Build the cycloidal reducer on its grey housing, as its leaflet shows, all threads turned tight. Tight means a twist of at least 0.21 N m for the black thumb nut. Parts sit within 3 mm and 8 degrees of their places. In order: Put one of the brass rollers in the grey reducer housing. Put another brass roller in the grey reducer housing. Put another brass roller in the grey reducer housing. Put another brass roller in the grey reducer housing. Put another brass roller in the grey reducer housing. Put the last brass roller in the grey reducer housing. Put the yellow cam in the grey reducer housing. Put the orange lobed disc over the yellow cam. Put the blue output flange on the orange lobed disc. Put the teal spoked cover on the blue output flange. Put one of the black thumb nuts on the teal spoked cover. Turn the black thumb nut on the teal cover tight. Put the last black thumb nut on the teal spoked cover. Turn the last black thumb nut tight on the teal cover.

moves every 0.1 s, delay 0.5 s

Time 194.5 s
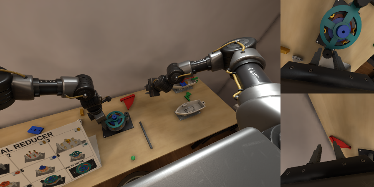C548 R514643385464577553511560421037e594556347 L446655331500600500566500425036e403552303

L500501499500438500500e500506500
L500500499500438500500e501500501
L500500499500438500500e501499501
L501500499500438500500e500500500
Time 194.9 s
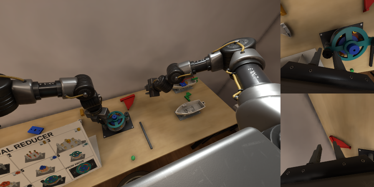C548 R514644385464577553511560421037e594556347 L446655331500600500600500497036e400558302

L501499500499438500500
L500500500499438500500e502499501
L500500500500438500500e499500499
L500500500500442500500e501495501
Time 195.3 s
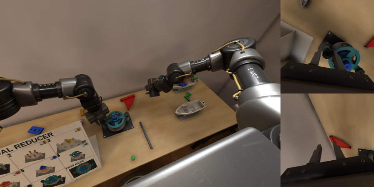C548 R514643385464577553511560421037e595556347 L446655331500600501570500571036e399560301

L500500499500461500500
Le502494501
hold
L500500500500500500500
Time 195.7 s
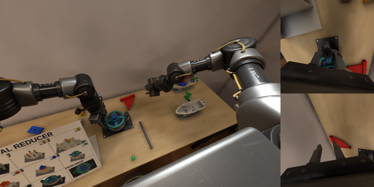C548 R514643385464577553511560421037e595556347 L446654331500600500496500600036e399561301

hold
hold
L500499500500523500464
L500499500500546500500
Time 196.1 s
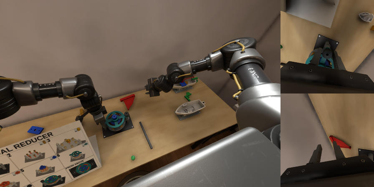C549 R514644385464577553511560421037e595557347 L446655331500600500453500588036e400561301

L500499500500561500500
L500500500500562500500e505486503
L500500500500562500500
L500500500500562500500e506483504
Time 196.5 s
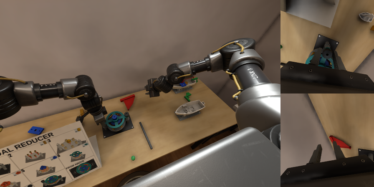C548 R514644385464577553511560421037e594557347 L446655331500600500454500589036e400560301

L500500499500562500500
L500500499500562500500
L500500499500563500500
L500500499500563500500e510484503
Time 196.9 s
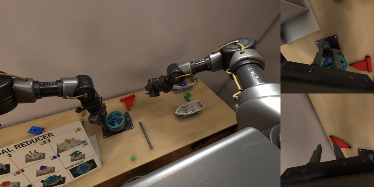C548 R514643385464577553511560421037e594556347 L446654331500600500528500596028e401556302

L500500499500562500500
L500500499500562500500e505491501
L500500499500562500500e497501499
L500500499500563499500
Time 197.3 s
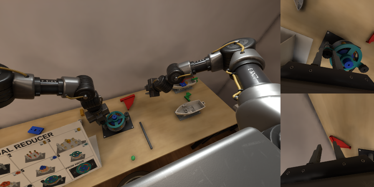C548 R514644385464577553511560421037e594556347 L446655331500600500594500535028e405549304

L500499499500563499500e497501499
L500499499500562500500e500499500
L500499499500562500500e496503499
L500499499500562500500
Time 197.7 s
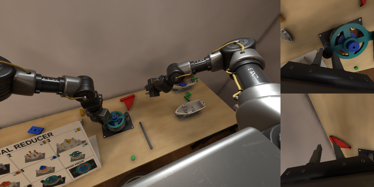C548 R514643385464577553511560421037e594556347 L446655331500600500594500465028e407545304

L500499499500562500500e500501500
L500499500500562500500
L500499500500562500500
L500499500501558500500
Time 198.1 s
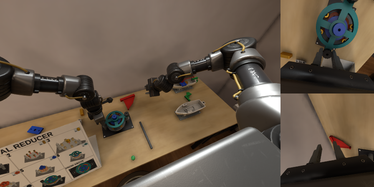C549 R514643384464577553511560420037e595556347 L446654331500600500538500407028e407545304

L500499500501540500500
hold
hold
hold
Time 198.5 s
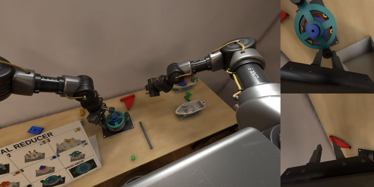C549 R514643385464577553511560421037e595556347 L446655331500600500458500409028e407545304

hold
hold
hold
L500498500
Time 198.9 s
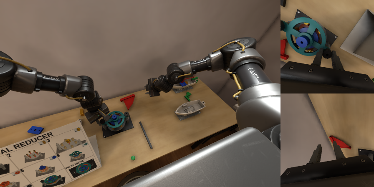C549 R514643385464577553511560421037e595556347 L446655331500600500422500437028e410542305

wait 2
L500498500500478499510
L500498500500455499508
L500498500500440500500
L500500499500438500500
L500501500500437500500
L500501500500438500500
L500500499500438500500
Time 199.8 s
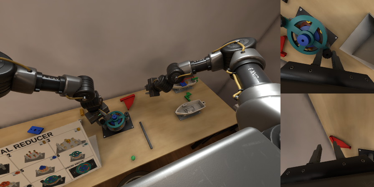C549 R514643385464577553511560420037e594556347 L446654331500600500434500425033e409542305

L500500499500438500500
L500500499500438500500
L500500500500438500500
L500500500500438500500e496511498
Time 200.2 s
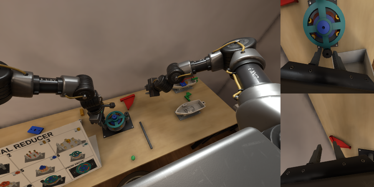C548 R514643385464577553511560421037e595556347 L446654331500600500520500402036e404549303

L500500500500438500500
L500500500500438500500
L500500500499438500500
L500500500499438500500e499505499
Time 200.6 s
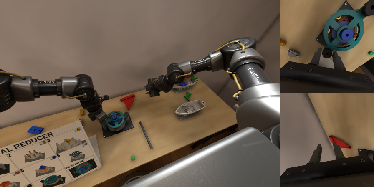C548 R514643385464577553511560421037e595556347 L446654331500600500579500439036e402554303

L500500500500438500500e500502500
L500500500500438500500e501498501
L500500499500438500500e501500501
L500500499500438500500e500501500
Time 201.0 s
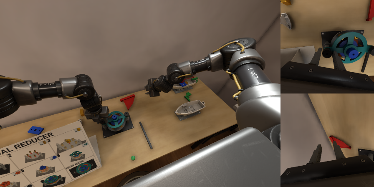C548 R514644385464577553511560421037e594556347 L446655331500600500599500517036e400559302

L500500499500438500500e501500501
L500500500500438500500
L500500500499442500500e502496501
L500500500499461500500
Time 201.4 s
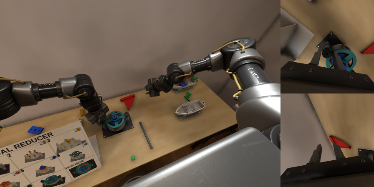C548 R514643385464577553511560421037e594556347 L446654331500600500555500584036e399561301

L500499500500483500500
hold
hold
hold
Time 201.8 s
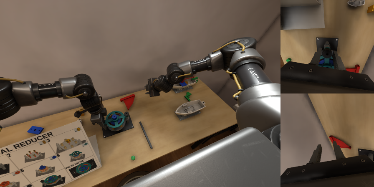C548 R514643385464577553511560421037e595556347 L446654331500600500476500597036e399561301

hold
hold
L500500500
hold
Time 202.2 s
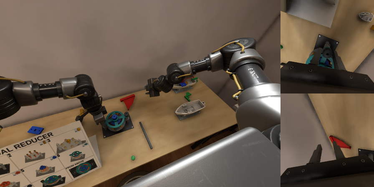C548 R514644385464577553511560421037e594556347 L446654331500600500453500589036e400560301

L500501500
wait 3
L500500500500522500464
L500500500500545500500e503489502
L500499500500560500500
L500499499500562500500
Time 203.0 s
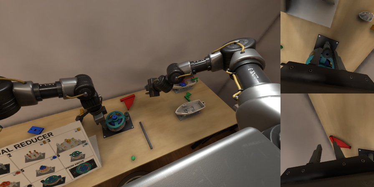C548 R514644385464577553511560421037e595556347 L446655331500600500454500589036e400560301

L500499499500562500500e506484503
L500499500501562500500
L500499500501562500500
L500499500500562500500e508484503
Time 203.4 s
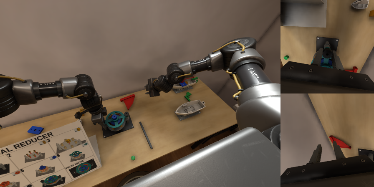C548 R514642385464577553511560420037e595556347 L446653331500600500499500600028e401556302

L500499500500562500500
L500499500501562500500
L500499500501562499500
L500499500500562500500e504493501
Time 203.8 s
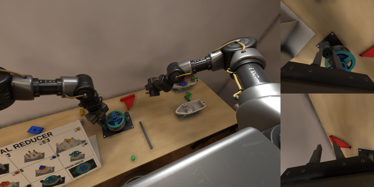C548 R514643385464577553511560421037e595556347 L446654331500600500564500576028e403552303

L500499500500562500500
L500499500500562500500e500499500
L500499500500562500500e497500499
L500499500500562500500e496502499
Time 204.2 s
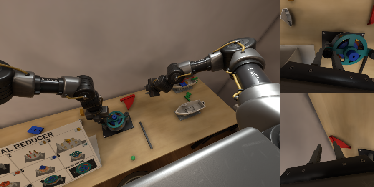C548 R514643385464577553511560421037e595556347 L446655331500600500600500505028e406547304

L500499500500562500500e500500500
L500499500500562500500
L500499499500562499500e501499500
L501499499500562499500e498499499
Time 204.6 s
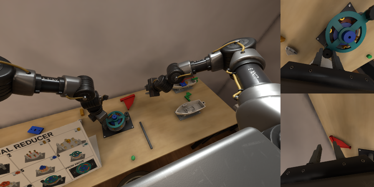C548 R514643385464577553511560421037e595556347 L446655331500600500571500430028e407545304

L501500499500562500500
L501500499500558500500
L500499499500539500500
hold
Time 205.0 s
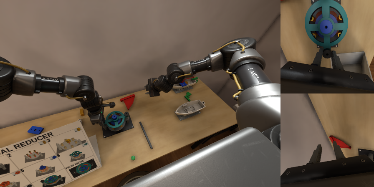C548 R514643385464577553511560421037e595556347 L446655331500600500498500400028e407545304

L500499499500504500500
hold
hold
L500499499500477500510
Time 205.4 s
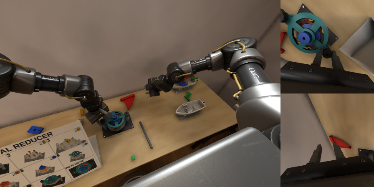C548 R514643385464577553511560421037e595556347 L446654331500600500428500431028e409543304

L500499499500454500508
L500499499500439499500
L500500499500438500500
L500501500500438500500
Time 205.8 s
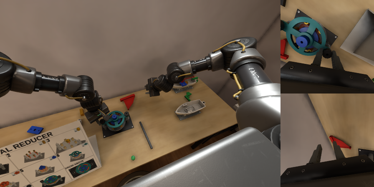C549 R514643385464577553511560420037e595556347 L446654331500600500422500437028e409542304

L500501501500438500500
L500500500500437500500e492512498
L500500500500437500500
L500500499500438500500
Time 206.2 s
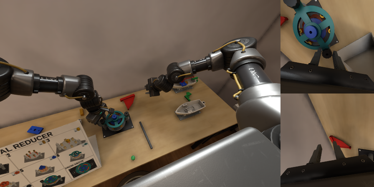C548 R514643385464577553511560421037e595556347 L446654331500600500470500405036e406545304

L500500500500438500500
L500500500499439500500
L500500500500438500500
L500500500500437500500
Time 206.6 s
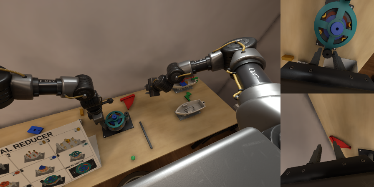C549 R514643385464577553511560420037e595556347 L446654331500600500549500413036e403551303

L500500499500438500500e497509498
L500500500500438500500e499501499
L500500500500438500500
L500500500499438500500e502498501
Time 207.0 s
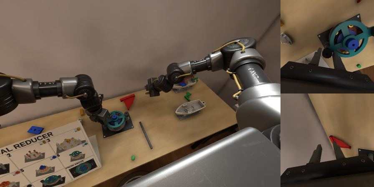C548 R514643385464577553511560421037e595556347 L446655331500600500597500476036e401557302

L500500499499438500500
L500499500500438500500e501497501
L500500499500438500500e501500501
L499499501500438500500e501499501
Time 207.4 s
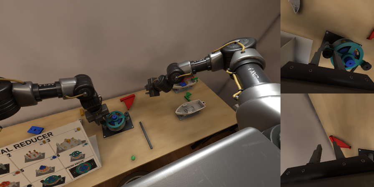C548 R514643385464577553511560421037e595556347 L446655331500600501577499563036e399561301

L500500500500442500500e500498500
L500501499500461500500
L500500499500482500500
hold
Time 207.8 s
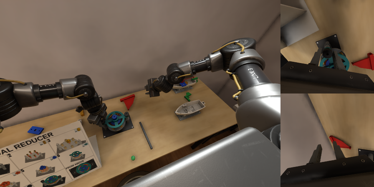C548 R514643385464577553511560421037e595556347 L446655331500600500516500599036e399561301

hold
hold
L500500500500523500464
L500500500500546500500e503489502
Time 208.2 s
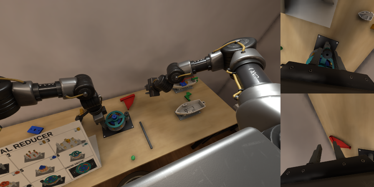C548 R514643385464577553511560420037e595556347 L446654331500600500453500588036e399560301

L500500500500561500500
L501500500500563500500
L501500499500562500500e507484504
L501500499500562500500
L501500499500562500500
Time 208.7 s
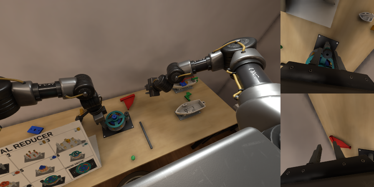C548 R514643385464577553511560421037e595556347 L446654331500600500459500591036e399560301

L501500499500563500500
L500500499500563500500e509485503
L500500499500562500500
L500500499500562500500
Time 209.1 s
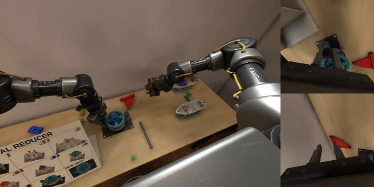C548 R514643385464577553511560421037e595556347 L446654331500600500538500592028e401555302

L500500499500562500500e504492501
L500500499500563500500
L500500499500563500500e500499500
L500500499500562500500e499500500
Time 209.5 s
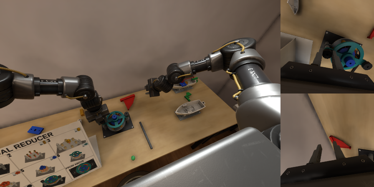C548 R514644385464577553511560421037e595556347 L446655331500600500594500535028e404550303

L500500499500562499500e496503499
L500500499500562499500
L500500499500563499500e500500500
L500500499500562500500e496502499
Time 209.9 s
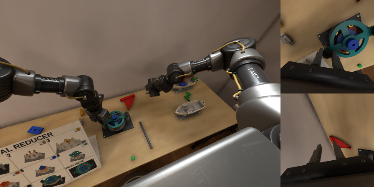C549 R514643385464577553511560420037e595556347 L446655331500600500589500455028e407545304

L500500499500562500500
L500500499500562500500
L500500500500559499500
L500500500500540499500
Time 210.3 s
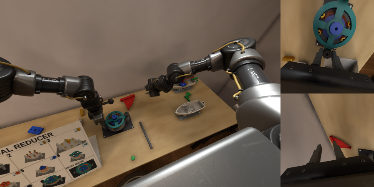C548 R514643385464577553511560421037e595556347 L446655331500600500528500404028e407545304

hold
hold
hold
hold
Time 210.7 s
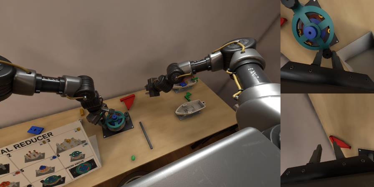C548 R514643385464577553511560421037e595556347 L446655331500600500440500420028e409543305

L500500500501477500510
L500500500501454500508
L499500500500440500500
L499500500500438500500
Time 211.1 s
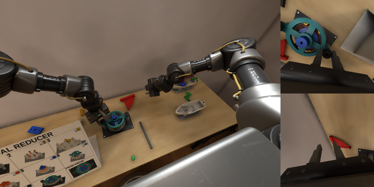C548 R514643385464577553511560421037e595556347 L446655331500600499422500438028e410542305

L500500500500438500500
L501500500500438500500
L500500499500438500500
L500500500500437500500
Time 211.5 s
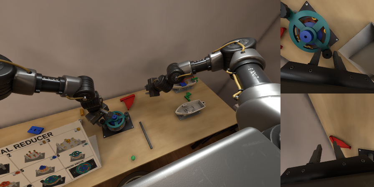C548 R514643385464577553511560421037e594556347 L446655331500600500450500414037e408544304

L500500500500438500500
L500500500500437500500
L500500500500438500500
L500500499500438500500
